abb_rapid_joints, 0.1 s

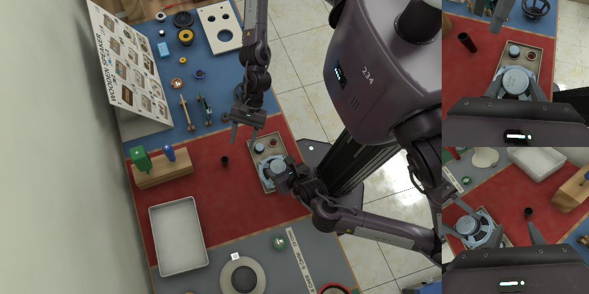R joints 46 66 -100 126 -7 -26 -125, 346 -85 99, 38 53 -75, 81 -58 0, 53. L joints -22 35 -26 118 -47 -29 -171, 255 21 57, 12 -66 -74, -98 -18 0, 56. Torso joints 815. Base. Camera 513 323 1149, -9 -36 -93, -96 29 -3
T_ROB_R: MoveAbsJ [45.5,66.4,-99.6,125.6,-6.8,-25.7,-124.8], vmax, fine, tool0;
T_ROB_R: g_MoveTo 52.6;
T_ROB_L: MoveAbsJ [-21.9,35.4,-26.5,118.3,-46.7,-28.8,-171.0], vmax, fine, tool0;
T_ROB_L: g_MoveTo 55.7;
Set_torso [815.3];
Set_base [0.0,0.0,0.0];

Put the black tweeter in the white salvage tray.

T_ROB_R: MoveAbsJ [39.0,68.7,-103.5,128.6,4.5,-27.3,-133.8], vmax, fine, tool0;
T_ROB_L: MoveAbsJ [-21.7,35.2,-26.7,117.9,-46.8,-29.3,-170.8], vmax, fine, tool0;
T_ROB_L: g_MoveTo 42.0;
Set_base [-0.2,-0.2,0.0];
